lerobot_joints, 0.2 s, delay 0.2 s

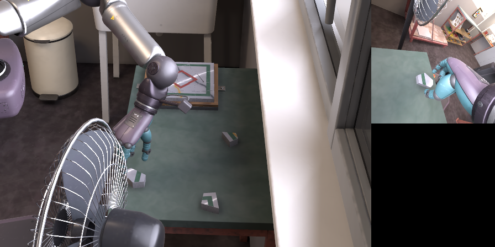R joints -28 88 -76 99 50 71 88, 397 -231 55, -2 -1 -100, -83 -56 2, 35, tips 15 12 124, 15 81 125, 6 43 74, -10 40 66, -22 39 59. Torso joints 694. Base. Camera 235 -1382 1052, 20 77 -60, 97 -24 1
{"j1.pos": -28.2, "j2.pos": 87.5, "j3.pos": -76.4, "j4.pos": 98.5, "j5.pos": 50.2, "j6.pos": 70.7, "j7.pos": 87.6, "grip.pos": 36, "thumb_x.pos": 15.3, "thumb_y.pos": 12.2, "thumb_z.pos": 124.2, "index_x.pos": 14.9, "index_y.pos": 80.6, "index_z.pos": 125.4, "middle_x.pos": 6.3, "middle_y.pos": 43.4, "middle_z.pos": 74.3, "ring_x.pos": -10.0, "ring_y.pos": 40.1, "ring_z.pos": 65.9, "little_x.pos": -21.6, "little_y.pos": 39.2, "little_z.pos": 59.2, "t1.pos": 693.9, "forward.pos": 0.0, "left.pos": 0.0, "turn_left.pos": 0.0}

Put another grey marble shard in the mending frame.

{"j1.pos": -26.8, "j2.pos": 88.0, "j3.pos": -75.9, "j4.pos": 98.0, "j5.pos": 50.5, "j6.pos": 70.2, "j7.pos": 87.9, "grip.pos": 36, "thumb_x.pos": 15.4, "thumb_y.pos": 12.1, "thumb_z.pos": 124.2, "index_x.pos": 14.9, "index_y.pos": 80.8, "index_z.pos": 125.5, "middle_x.pos": 6.3, "middle_y.pos": 43.1, "middle_z.pos": 74.2, "ring_x.pos": -10.1, "ring_y.pos": 40.0, "ring_z.pos": 65.8, "little_x.pos": -21.1, "little_y.pos": 39.3, "little_z.pos": 59.0, "t1.pos": 693.9, "forward.pos": -0.1, "left.pos": 0.0, "turn_left.pos": 0.0}
